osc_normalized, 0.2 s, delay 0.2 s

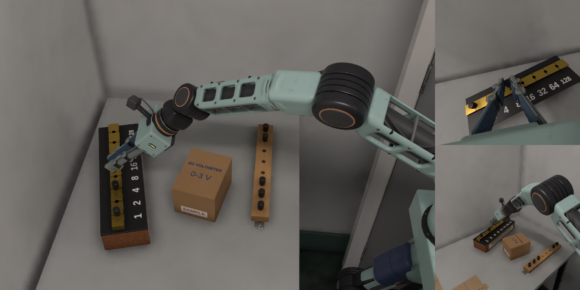R 811 -129 946, 71 4 -70, 5 -100 -1, 16. Base. Camera 472 706 1907, 7 -69 -72, -99 -10 0

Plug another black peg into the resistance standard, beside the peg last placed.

[0.001, 0.001, -0.014, 0.000, 0.000, 0.000, 1.00, 0.000, 0.000, 0.000]
